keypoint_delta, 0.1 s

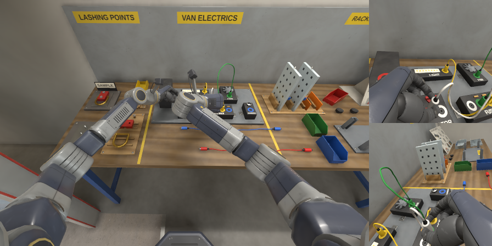R 120 458 546, 3 64 77, 100 -4 -1, 4, tips 15 33 124, 16 60 125, 6 44 64, -10 43 57, -22 41 52. L -19 503 588, 77 64 3, -1 5 -100, 4, tips 15 -33 124, 16 -60 125, 7 -44 64, -10 -42 57, -22 -41 51. Base. Head 0 49. Camera 613, 0 75 66, 100 0 0

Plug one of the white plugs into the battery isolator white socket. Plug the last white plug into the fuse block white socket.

R500500500504499500495500500t501505499i501495499m500500500r500499500l501500500 L489485496499500505499500496t501493498i501506498m500500500r500500500l500500500 B500500500 E500500
